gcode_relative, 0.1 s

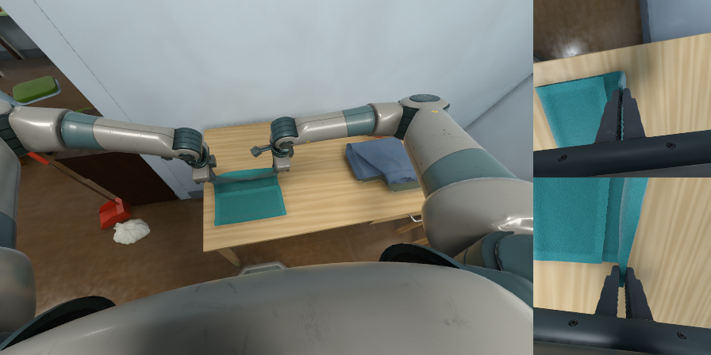R 541 -113 925, 24 1 -97, 97 1 24, 10. L 536 147 925, 23 0 -97, 97 2 23, 4. Base. Head -9 57. Camera 125 -11 1524, 53 -8 -84, -15 -99 0

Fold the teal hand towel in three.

T1 G91 G1 X-11.6 Y0.0 Z-2.9 A0.2 B-1.5 C-0.1 S5.5
T2 G91 G1 X-11.3 Y0.3 Z-2.3 A-0.5 B-1.3 C-0.1 S1.8
